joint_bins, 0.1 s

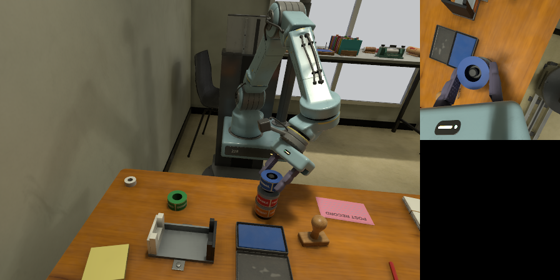R joints -11 32 1 96 -69 61 -90, 635 4 111, 32 -56 -76, -87 -50 1, 49. Torso joints 262. Camera 1126 -105 465, -87 -5 -49, -9 100 5

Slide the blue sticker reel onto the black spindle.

128 129 128 129 127 127 131 228 128
